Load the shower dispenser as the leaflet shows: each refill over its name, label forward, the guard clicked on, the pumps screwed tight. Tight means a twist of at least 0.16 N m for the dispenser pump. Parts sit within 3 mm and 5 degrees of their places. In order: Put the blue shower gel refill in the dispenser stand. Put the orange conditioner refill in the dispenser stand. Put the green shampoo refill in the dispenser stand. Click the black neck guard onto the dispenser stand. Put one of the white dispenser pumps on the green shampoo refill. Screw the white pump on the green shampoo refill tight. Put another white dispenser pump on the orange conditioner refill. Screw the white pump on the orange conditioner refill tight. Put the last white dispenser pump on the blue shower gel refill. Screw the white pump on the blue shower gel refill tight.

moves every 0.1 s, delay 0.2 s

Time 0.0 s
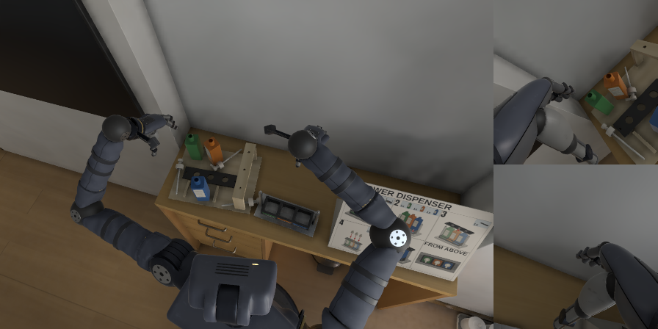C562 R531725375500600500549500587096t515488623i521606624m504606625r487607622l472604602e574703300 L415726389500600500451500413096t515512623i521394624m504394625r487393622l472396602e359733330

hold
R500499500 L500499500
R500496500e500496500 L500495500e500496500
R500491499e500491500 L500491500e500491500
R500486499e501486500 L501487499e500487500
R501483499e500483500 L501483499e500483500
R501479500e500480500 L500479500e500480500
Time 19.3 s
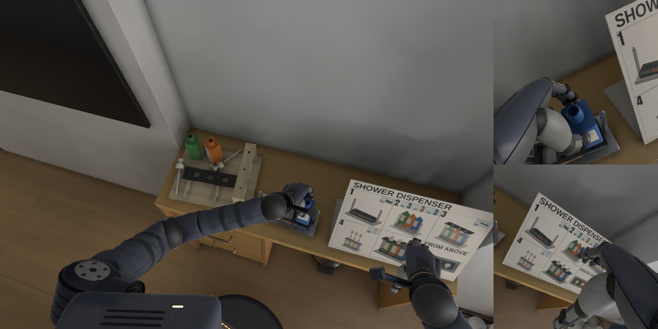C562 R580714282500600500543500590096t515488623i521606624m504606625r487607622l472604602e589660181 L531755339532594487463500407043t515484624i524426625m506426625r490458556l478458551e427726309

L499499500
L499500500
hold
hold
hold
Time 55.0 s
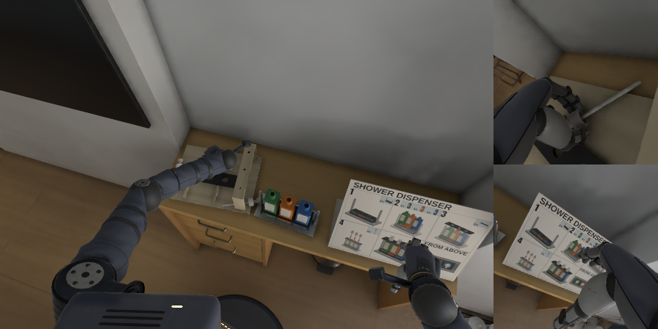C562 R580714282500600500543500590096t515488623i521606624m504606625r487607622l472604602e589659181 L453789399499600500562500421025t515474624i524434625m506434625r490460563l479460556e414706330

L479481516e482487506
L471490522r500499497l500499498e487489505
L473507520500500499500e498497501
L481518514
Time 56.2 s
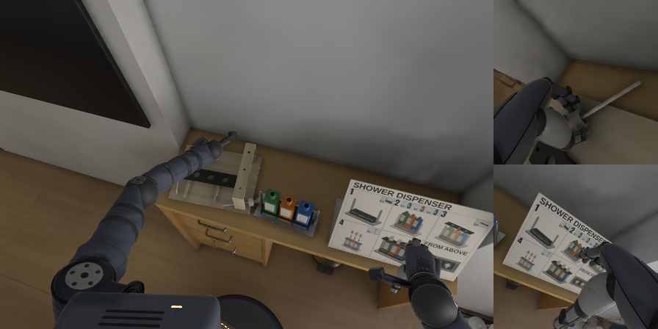C562 R580714282500600500543500590096t515488623i521606624m504606625r487607622l472604602e589659181 L440789409500600500562500421025t515474624i524434625m507434625r490458556l478458551e412704332

L500501500501499500500t500496500i500502500m500502500
L500501500t500501500i500499500m500499500r500501500
L500501500500500500500t500502500i500498500m500498500r500501500
Lt500503500i500496500m500497500
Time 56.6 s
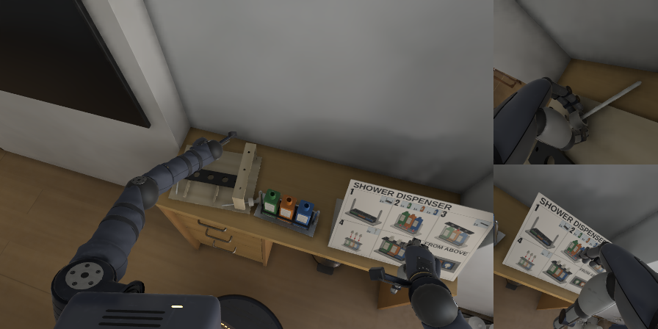C562 R580714282500600500543500590096t515488623i521606624m504606625r487607622l472604602e589659181 L440790409500600501562501422027t515476625i524434625m507434626r490457556l478458551e412704332

Lt500504500i500496500m500496500
Lt500505500i500493500m500493500r500500503l500501504
Lr500501504l500501503
Lr500501507l501502506
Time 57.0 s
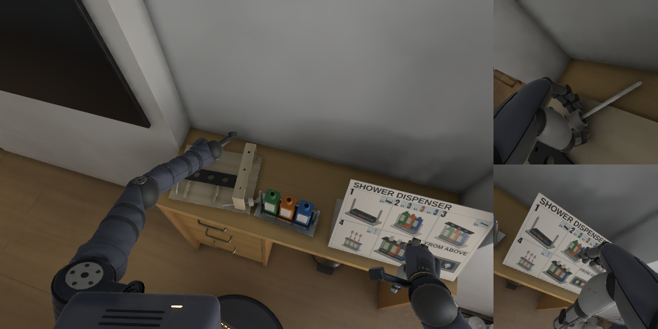C562 R580714282500600500543500590096t515488623i521606624m504606625r487607622l472604602e589659181 L440790409500600501562500422033t515479625i524430625m507430625r490458556l478458551e412704332

Lt500499500l501500503
L501489498t500508500i500492500m500492500r500500504l500500503
L501476495500501500500t500516500i500484500m500484500r500500502l500500502
L501470488500510500500t500517500i500484500m500484500r500500502
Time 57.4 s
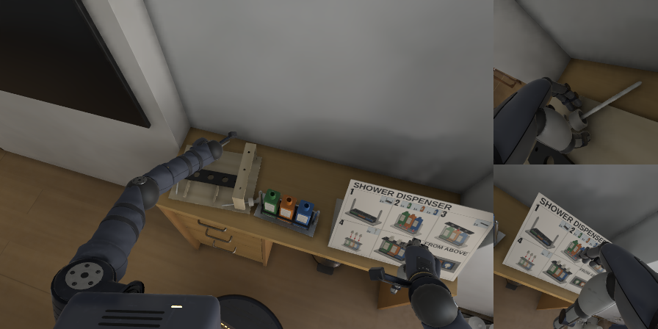C562 R580714282500600500543500590096t515488623i521606624m504606625r487607622l472604602e589659181 L440790409500600501562500422042t515482625i524425625m507424625r490460564l479460557e412704332

L503473479499522500500
L504480472499532500500l501500501e446483496
L505487471499538500500
L505492471498540500500l500501501
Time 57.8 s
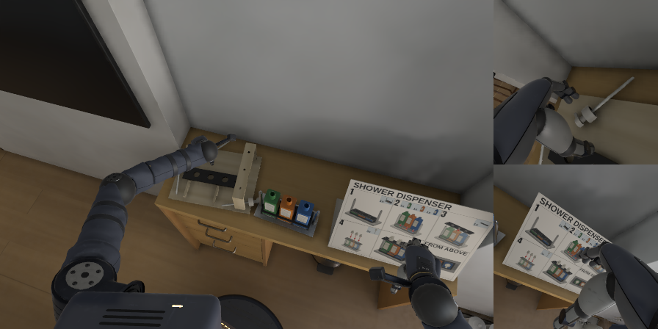C562 R580714282500600500543500590096t515488623i521606624m504606625r487607622l472604602e589659181 L442778403500600501544501410077t515499625i524407626m507407626r490460566l478460559e397700333

L506495470498539500500
L506499472499532499500
L504504477499520499500
L503505485499510499500
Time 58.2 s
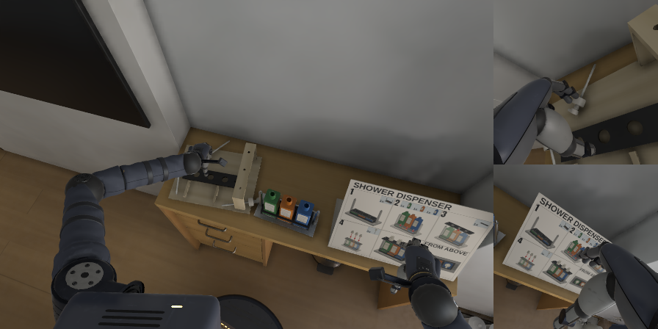C562 R580714282500600500543500590096t515488623i521606624m504606625r487607622l472604602e589659181 L443774390499600500490500401078t515500625i524407625m507407626r490460566l478461560e378693330

L502504493
L500502499500500500500
hold
L500500500500500500500
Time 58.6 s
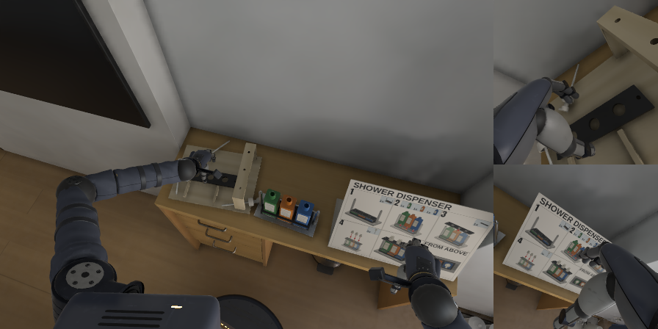C562 R580714282500600500543500590096t515488623i521606624m504606625r487607622l472604602e589659181 L444776385500600499477499403078t515500625i524407625m507407626r490460566l478461560e373692328

hold
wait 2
L500507501t500493500i500505500m500505500
L500515501t500492500e507505502
L500523500t500497500i500505500m500505500
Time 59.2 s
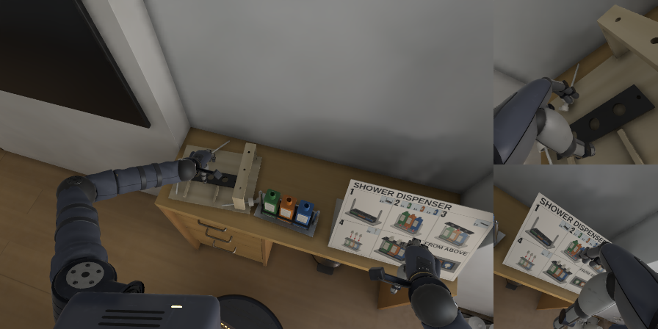C562 R580714282500600500543500590096t515488623i521606624m504606625r487607622l472604602e589659181 L444776385500600499477499403078t515500625i524407625m507407626r490460566l478461560e373692328

L500525501t500498500i500504500m500504500
L500525500i500501500m500501500
L499520500t500493500i499503500m500503499r500500498l501499498
L500513499t500501500i500501500m500501500r500501500l501500500
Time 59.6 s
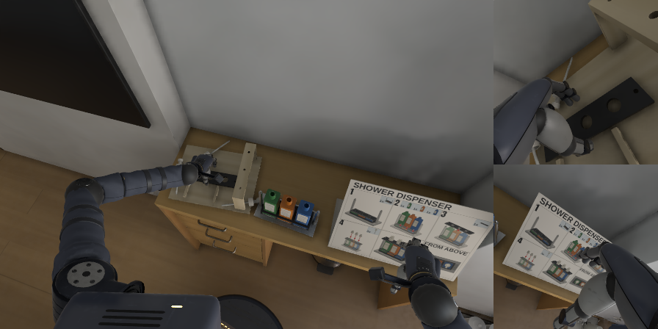C562 R580714282500600500543500590096t515488623i521606624m504606625r487607622l472604602e589659181 L444786385500600499477499403065t515494625i524414625m507414626r490460566l478461560e377696328

L500507500t500496500i500504500m500504500r500500499l501500499
L500503500t500501499i500499500m500499500r500500501l500500501
Li500499500m500499500
Lt500502500
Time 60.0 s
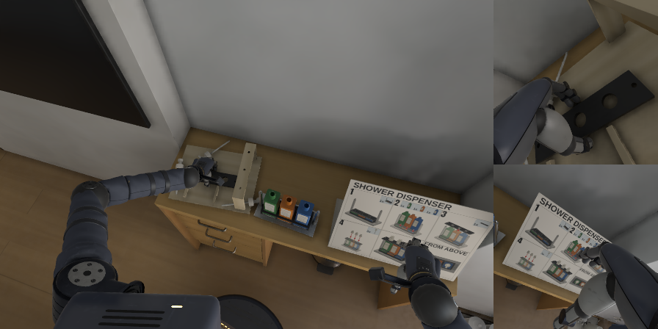C562 R580714282500600500543500590096t515488623i521606624m504606625r487607622l472604602e589659181 L444791385500600499477499403059t515490625i524417625m507416625r490460565l479461559e379699327

Lm500499500
Lt500495500i500504500m500504500
L500501499t500495500i500505500m500505500
L500500499t500495500
Lt500496500i500505500m500505500
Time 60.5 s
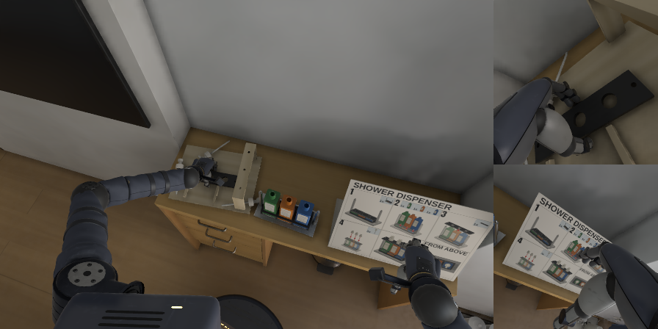C562 R580714282500600500543500590096t515488623i521606624m504606625r487607622l472604602e589659181 L444791385500600500477500403060t515491625i524416625m507415625r490460566l479461560e379699327

Lt500496500i500505500m500505500
Lt500501500i500505500m500499500
Lt500496500i500501500m500501500
Lt500491499i499502499m500503499r500500497l500500498
Lt501490499l501500497
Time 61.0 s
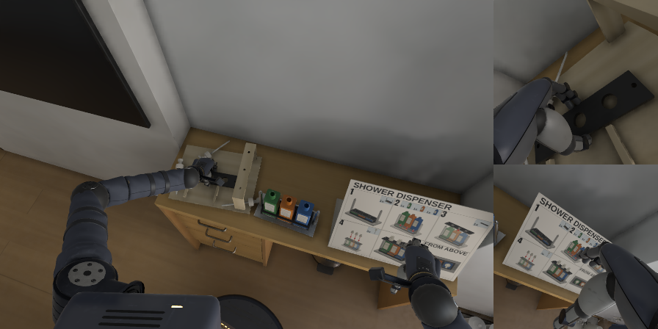C562 R580714282500600500543500590096t515488623i521606624m504606625r487607622l472604602e589659181 L444791385500600499477499403052t515488625i524421626m507420625r490460566l479461560e379699327

Lt501490499i499504500m500505499r500500497
Li500505500r500500497l501499497
Lr500500497
Lr500500497l500500498
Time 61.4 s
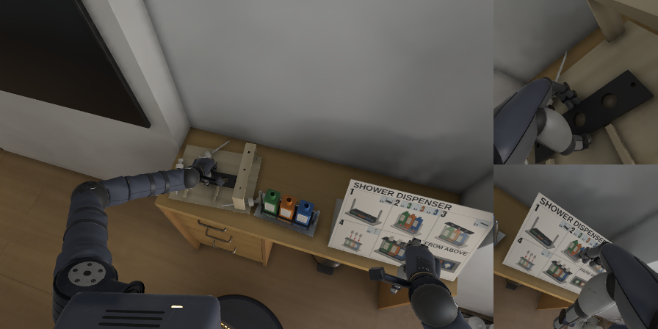C562 R580714282500600500543500590096t515488623i521606624m504606625r487607622l472604602e589659181 L444791385500600499477499403050t515486624i523420625m507421625r490460563l479461557e379699327

Lr500500497l500500498
hold
Lt500491499r500499497l500499498
L500501500
hold
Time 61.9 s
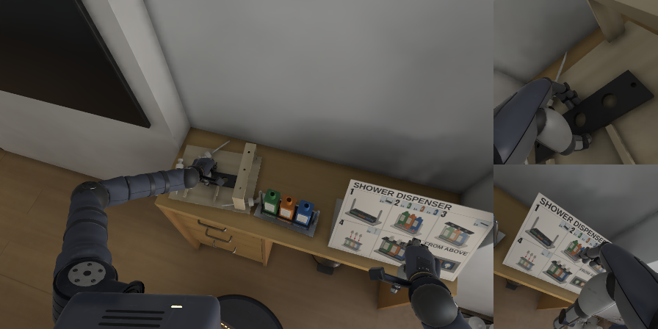C562 R580714282500600500543500590096t515488623i521606624m504606625r487607622l472604602e589659181 L444791385500600499477499403050t515486624i524421625m507421625r490460558l479460553e379699327

Lr500499499l500499499
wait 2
L502498499r499499499
L505492499
L506478499
L504464500e489481505
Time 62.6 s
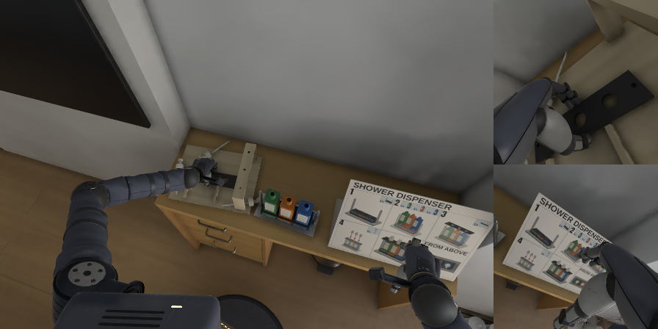C562 R580714282500600500543500590096t515488623i521606624m504606625r487607622l472604602e589659181 L445790385500600499477499403050t515486624i524421625m507421625r490458556l478458551e379699327

L502450500e485474506
L500441500e482471504
L500437500e482471502
L501437499e486472502
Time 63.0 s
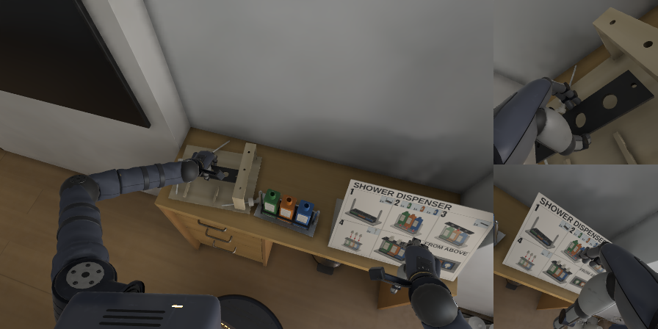C562 R580714282500600500543500590096t515488623i521606624m504606625r487607622l472604602e589659181 L446777385500600500477500403050t515486624i524421625m507421625r490458556l478458551e375693329

L508439496
L518445491499501500500
L535462483499502500500
L549480476500503500500
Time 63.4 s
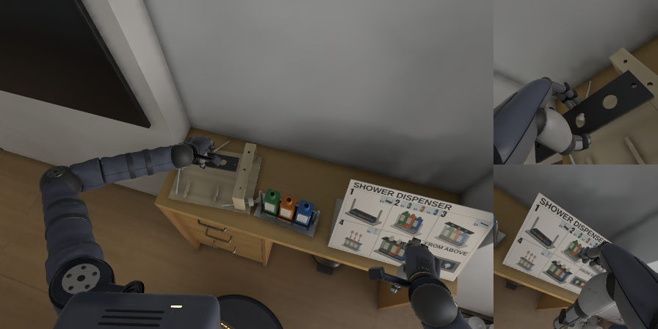C562 R580714282500600500543500590096t515488623i521606624m504606625r487607622l472604602e589659181 L448748383500600500477500403050t515486624i524421625m507421625r490458556l478458551e369681330

L556493472500504500500e537507518
L557498471500504501500
L556499471500504501500
L556500470499505500500
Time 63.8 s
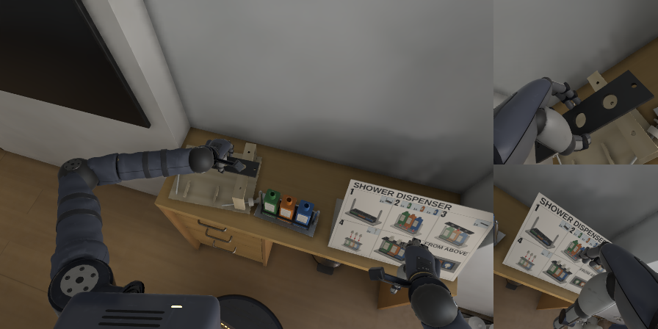C562 R580714282500600500543500590096t515488623i521606624m504606625r487607622l472604602e589659181 L468740372500600499472499404050t515486624i524421625m507421625r490458556l478458551e379681335

L556500471500505499500e549509509
L556500471500504500500e552507507
L556500471500504500500e554507503
L555502471500503500500e554508499
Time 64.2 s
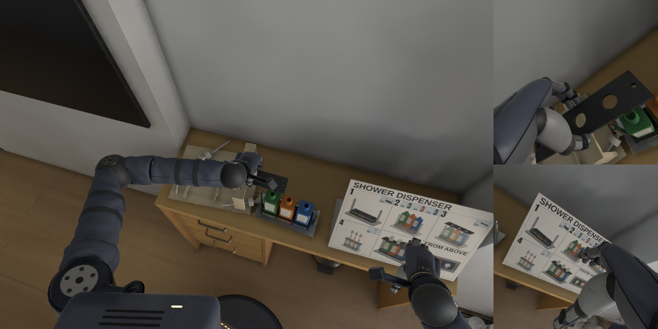C562 R580714282500600500543500590096t515488623i521606624m504606625r487607622l472604602e589659181 L492740359500600499466499406050t515486624i524421625m507421625r490458556l478458551e399686339

L550511474500502499500e549511494
L541521478500502499500e541514490
L524526487e525514490
L508523495e510511493
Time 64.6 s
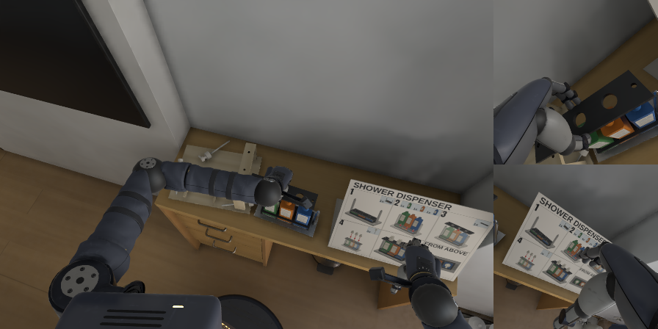C562 R580714282500600500543500590096t515488623i521606624m504606625r487607622l472604602e589660181 L514743346500600499463499407050t515486624i524421625m507421625r490458556l478458551e422690338

L500514499
hold
hold
hold
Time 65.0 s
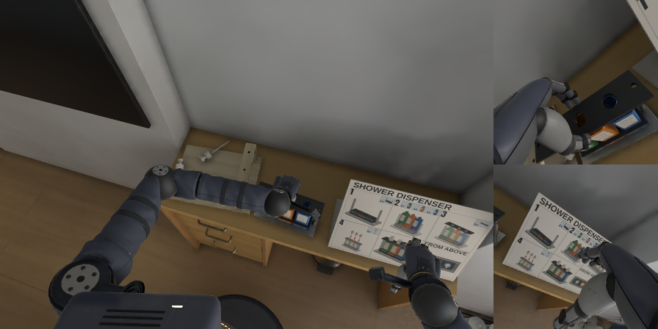C562 R580714282500600500543500590096t515488623i521606624m504606625r487607622l472604602e589659181 L518751344500600499462499408050t515486624i524421625m507421625r490458556l478458551e428694335

hold
L500499501501499501500
L500500501
L501502501501499501500
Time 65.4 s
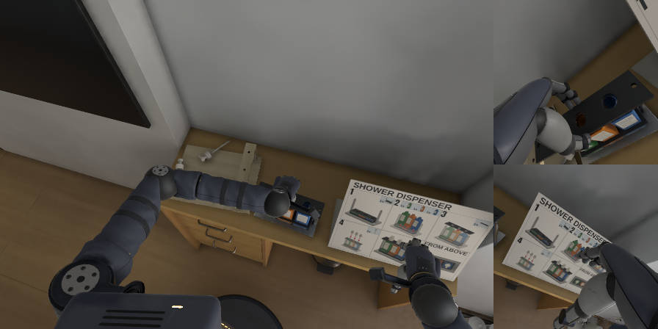C562 R580714282500600500543500590096t515488623i521606624m504606625r487607622l472604602e589659181 L518751344500600499462499408050t515486624i524421625m507421625r490458556l478458551e428695335

L500504501
L500505500
L499506500
L499506499
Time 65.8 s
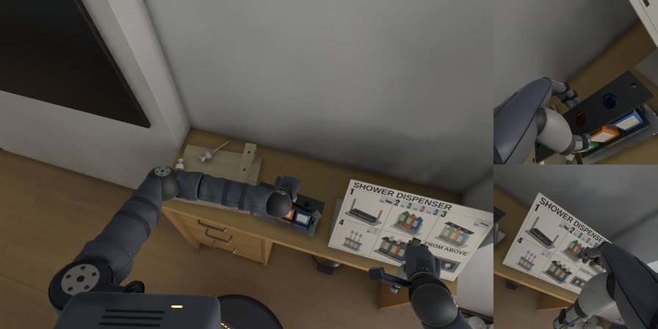C562 R580714282500600500543500590096t515488623i521606624m504606625r487607622l472604602e589659181 L518752344499600500463500407050t515486624i524421625m507421625r490458556l478458551e430695335

L500505500
L500505500
L500505500
L500505500t502491499m499504500r500499500
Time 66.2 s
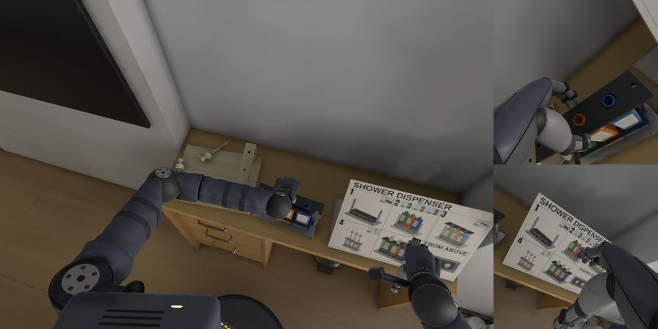C562 R580714282500600500543500590096t515488623i521606624m504606625r487607622l472604602e589659181 L518754344499600500463500407050t515486624i524421625m507421625r490458556l478458551e429696334

L500505500
L500505500
L500505500
hold
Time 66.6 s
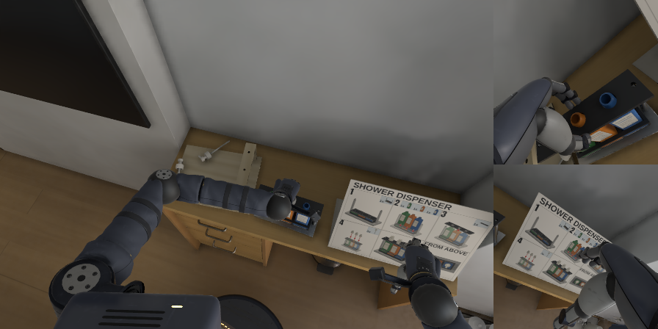C562 R580714282500600500543500590096t515488623i521606624m504606625r487607622l472604602e589659181 L518757344499600500463500407050t515486624i524421625m506421625r490457556l478458551e430697333

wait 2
L500503499t501487499i499506500m500506499
L499505499t502475495i499512498m500512497r500501501l501501501
L499508500t504461489i498519496m500519494
L499510500t504460488i499520496
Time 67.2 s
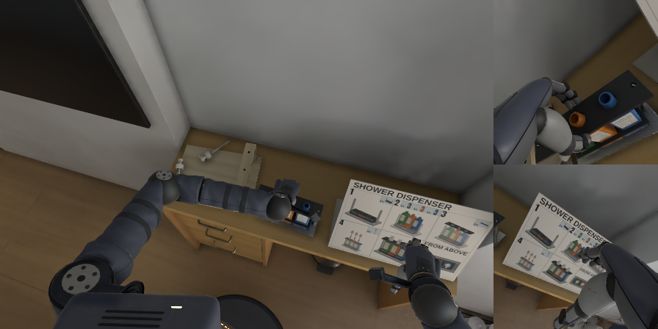C562 R580714282500600500543500590096t515488623i521606624m504606625r487607622l472604602e589659181 L518758344499600501463500407050t515486624i524421625m506421625r490457556l478458551e430698333

L499511500t504459487i499520496m499520494r500499499l500499499
L499512500
L499513500
L499514500
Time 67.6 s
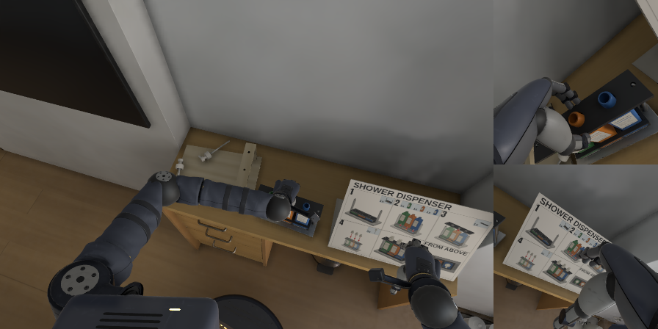C562 R579714282500600500543500590096t515488623i521606624m504606625r487607622l472604602e589659181 L518758344500600501463501407048t515485624i524422625m506422625r490458557l478459552e430698333

hold
hold
L500499501t503469492i498515497m500515496
L499498500t501489499i499505500m500505500
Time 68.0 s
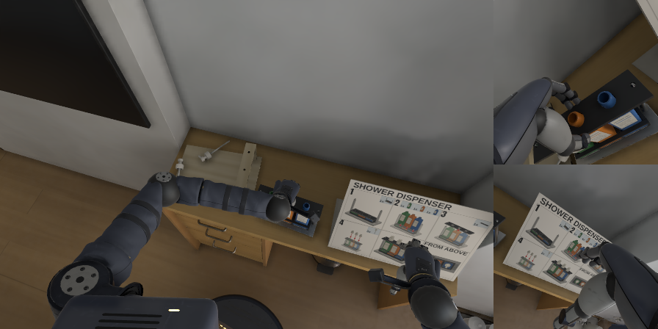C562 R579714282500600500543500590096t515488623i521606624m504606625r487607622l472604602e589659181 L518759344500600501463501407047t514485624i524422625m506422624r490457556l478458551e430699333

Lt500501500i500499500m499500500
L499499499t500502500i501498500m500498500
Lt500502500i501497500m500497500
Lt500503500i500496500m500496500
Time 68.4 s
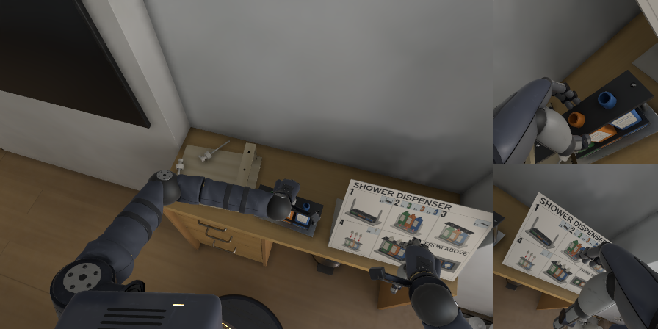C562 R580714282500600500543500590096t515488623i521606624m504606625r487607622l472604602e589659181 L518758344499600500463500407050t514487624i523421625m506421625r490457556l478458551e429698333

Lt500507500i500492500m500492500r500501502l501502502
Lt500505500i500495500m500494500r500502506l500501503
L500499500t501498500i500502500m501502500r500502509l501502508
L496490501t501491500
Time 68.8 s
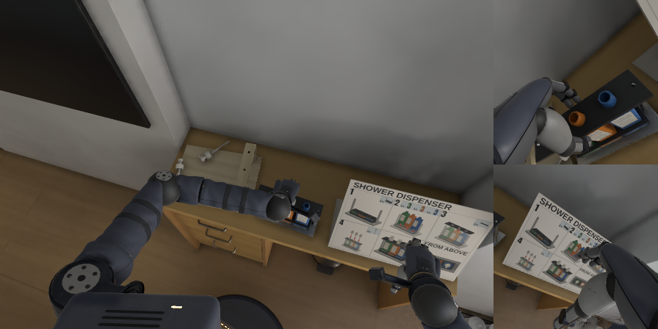C562 R580714282500600500543500590096t515488623i521606624m504606625r487607622l472604602e589659181 L518758344499600500463500407060t514491624i524415625m506416625r490458557l478459552e429698333

L490478504t500498500i500501500m500501500
L474476512500503500500t500499500i500501500m500501500
L456482520499509501500t500502500m500501500e451482513
L444491525498514502500e437479511
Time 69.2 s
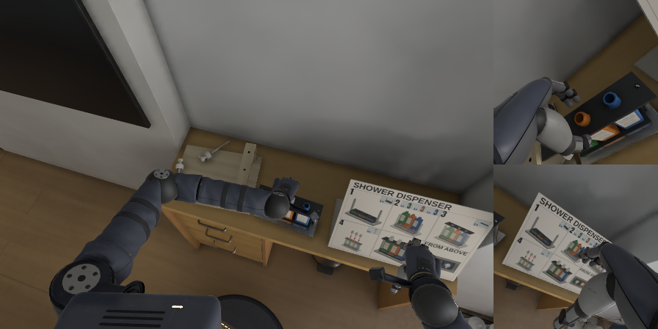C562 R580714282500600500543500590096t515488623i521606624m504606625r487607622l472604602e589659181 L516753345499600500463500407056t515487624i524417625m506416625r490460565l479461559e427697334

L440498526498517503500e434480504
L440502526498519503500e436482497
L442502525498520503500e440479493
L442502525499522503500e445477490
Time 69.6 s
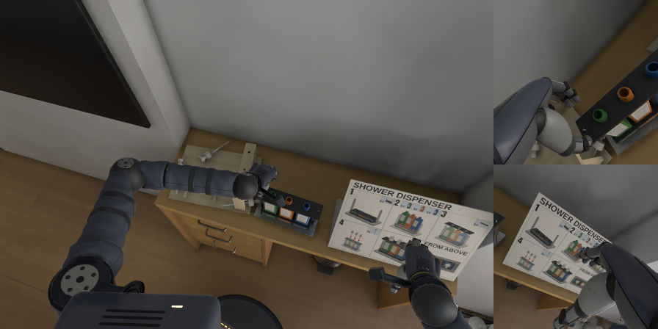C562 R580714282500600500543500590096t515488623i521606624m504606625r487607622l472604602e589659181 L495749355496600499447497415057t515489624i524417625m506417625r490460566l479461559e403689339

L442502526499523504500e452476488
L441503526499523504500e459479486
L441503526500524504500e466481486
L441503525501524504500e471484486
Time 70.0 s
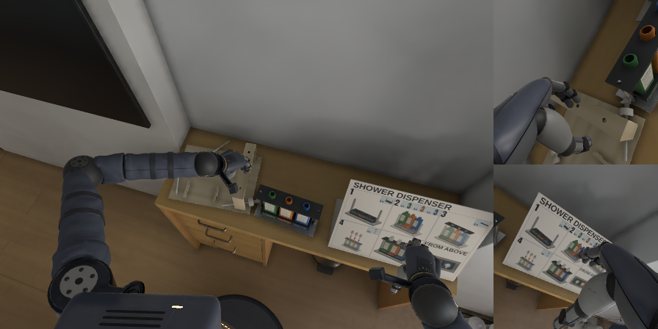C562 R580714282500600500543500590096t515488623i521606624m504606625r487607622l472604602e589659181 L471750367491600500423493436057t515489624i524417625m506417625r490460566l479461559e380679336

L442502525501523504500
L442502525500522504500
L442503525500522503500
L443509524501521503500
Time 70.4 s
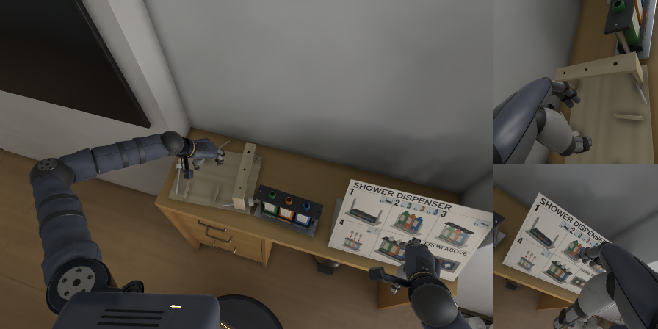C562 R580714282500600500543500590096t515488623i521606624m504606625r487607622l472604602e589659181 L446751379486599505407488466057t515489624i524417625m506417625r490460566l479461559e366673330

L446518523502519503500
L457531518501515502500
L472544512501510502500
L486544506501506501500e517520507
